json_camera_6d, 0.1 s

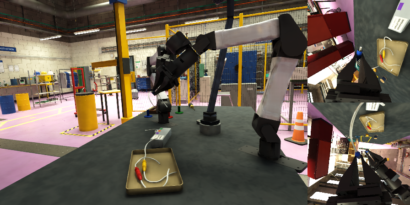R 15 -86 842, -37 62 -69, 93 29 -24, 13. L 5 -41 715, -76 65 6, 62 74 -26, 13. Camera 1159, -6 -99 -16
{"right": {"position": [0.015, -0.086, 0.842], "rotation": [-0.055, 0.725, 0.687, 0.927, 0.293, -0.236], "gripper": 0.013}, "left": {"position": [0.005, -0.041, 0.715], "rotation": [0.215, 0.157, 0.964, 0.619, 0.742, -0.259], "gripper": 0.013}}

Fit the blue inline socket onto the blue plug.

{"right": {"position": [0.034, -0.096, 0.818], "rotation": [-0.160, 0.697, 0.699, 0.916, 0.368, -0.157], "gripper": 0.008}, "left": {"position": [0.025, -0.072, 0.717], "rotation": [0.108, 0.204, 0.973, 0.465, 0.855, -0.231], "gripper": 0.008}}
